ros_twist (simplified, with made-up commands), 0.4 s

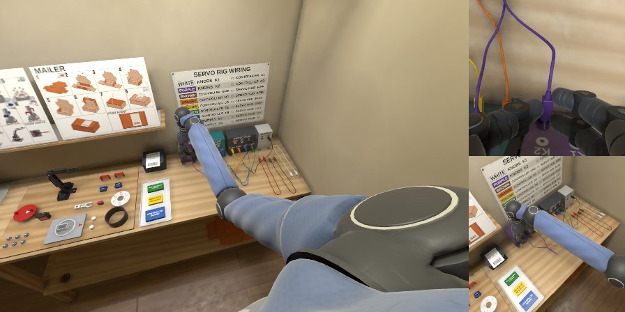R 963 -308 112, 1 0 -100, 27 96 0, 7, tips 0 -15 175, 15 14 178, -15 14 177. Base. Head -34 45. Camera 127 -50 944, 59 -39 -71, -55 -83 0

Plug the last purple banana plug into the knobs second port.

twist: {linear: {x: 0.014, y: -0.004, z: -0.006}, angular: {x: 0.00, y: 0.00, z: 0.00}}
gripper: {position: 0.000}
thumb: {thumb_x: 0.000, thumb_y: 0.000, thumb_z: 0.000}
index: {index_x: 0.000, index_y: 0.000, index_z: 0.000}
middle: {middle_x: 0.000, middle_y: 0.000, middle_z: 0.000}
cmd_vel: {linear: {x: 0.000, y: 0.000}, angular: {z: 0.000}}
head: {pan: 0.00, tilt: 0.00}
